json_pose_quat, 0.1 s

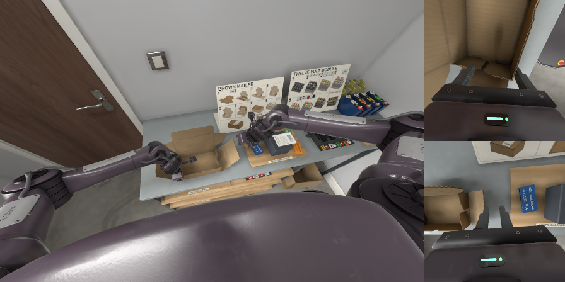R 461 -251 158, 34 7 -94, 5 -100 -6, 24. L 416 99 61, 25 2 -97, -97 -7 -25, 89. Base. Head -12 58. Camera 122 -16 778, 52 -11 -85, -21 -98 0
{"right": {"position": [0.461, -0.251, 0.158], "rotation": [0.035, -0.984, -0.017, -0.174], "gripper": 0.024}, "left": {"position": [0.416, 0.099, 0.061], "rotation": [0.092, -0.728, 0.675, -0.084], "gripper": 0.089}, "base": [0.000, 0.000, 0.000], "head": [-0.211, 1.012]}

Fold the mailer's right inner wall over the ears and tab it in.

{"right": {"position": [0.462, -0.255, 0.147], "rotation": [0.037, -0.984, -0.014, -0.174]}, "left": {"position": [0.414, 0.099, 0.057], "rotation": [0.084, -0.728, 0.676, -0.077]}}
